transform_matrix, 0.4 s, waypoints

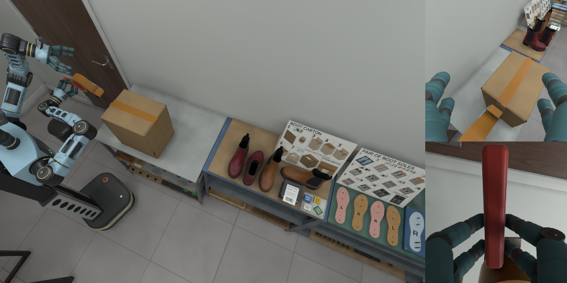R 484 193 418, 96 28 0, -5 18 98, 15, tips 20 -17 130, 19 14 130, -19 14 130, -19 -17 131. L 520 16 677, 64 -50 -58, -62 -79 0, 110, tips 18 63 131, 19 -63 131, -19 -63 131, -19 63 131. Base. Camera 352 -1082 1482, 33 30 -89, 66 -75 0
right matrix: -0.273 -0.053 0.960 0.484 0.944 0.179 0.279 0.193 -0.186 0.982 0.001 0.418; gripper: 0.015; thumb: 0.020 -0.017 0.130; index: 0.019 0.014 0.130; middle: -0.019 0.014 0.130; ring: -0.019 -0.017 0.131
left matrix: 0.456 -0.618 0.640 0.520 -0.357 -0.786 -0.505 0.016 0.815 0.002 -0.579 0.677; gripper: 0.110; thumb: 0.018 0.063 0.131; index: 0.019 -0.063 0.131; middle: -0.019 -0.063 0.131; ring: -0.019 0.063 0.131
base: 0.000 0.000 0.000

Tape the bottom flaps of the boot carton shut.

right matrix: -0.272 -0.058 0.960 0.485 0.945 0.174 0.278 0.192 -0.183 0.983 0.008 0.422; gripper: 0.000; thumb: 0.019 0.012 0.114; index: 0.018 -0.027 0.099; middle: -0.020 -0.028 0.096; ring: -0.020 0.027 0.097
left matrix: 0.452 -0.617 0.644 0.518 -0.349 -0.787 -0.508 0.019 0.821 0.004 -0.571 0.682; middle: -0.019 -0.062 0.131; ring: -0.019 0.062 0.132
